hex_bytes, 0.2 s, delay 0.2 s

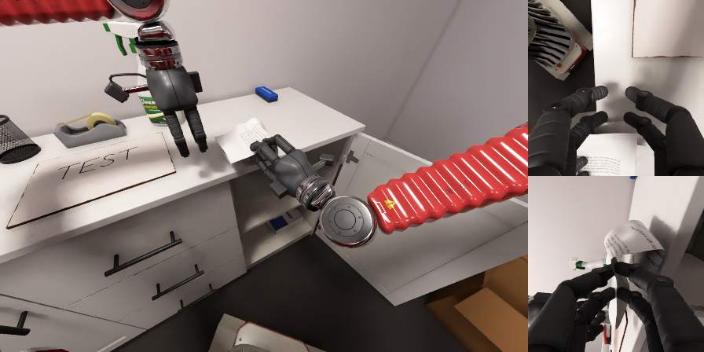R -4 237 336, -56 2 83, 14 99 7, 0, tips 16 -6 148, 18 5 147, -18 6 148, -18 -7 148. L -158 217 322, 0 100 0, -48 0 87, 20, tips 18 18 146, 18 -18 147, -18 -18 147, -18 18 147. Head 16 44. Camera 1119, 0 70 72, 100 0 0

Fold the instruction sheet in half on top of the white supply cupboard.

800800800800800800FFD800800800800800800800800800800800800800800800800800800D7E800800800800800800800800800800800800800800
